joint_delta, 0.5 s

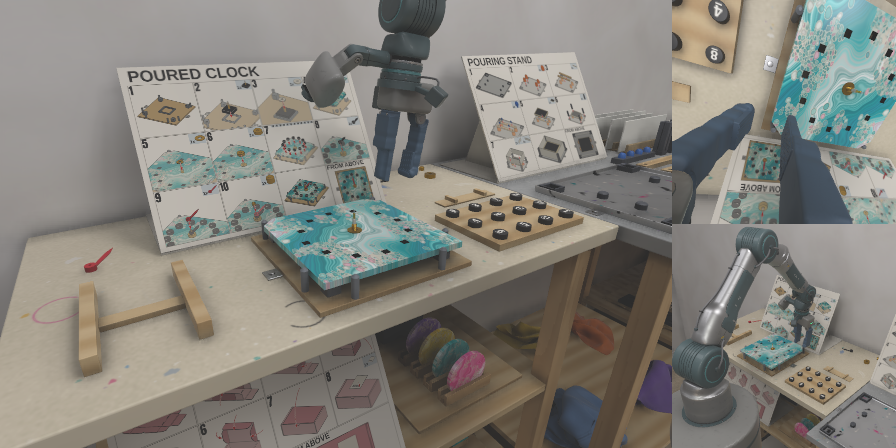R joints 12 41 97 14 40 0, 610 -87 83, 6 14 -99, 38 91 16, 38. Torso joints 212. Base. Camera 253 497 280, 57 -72 -39, -79 -62 -2

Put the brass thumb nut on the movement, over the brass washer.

R620563376480576406500 B500500500
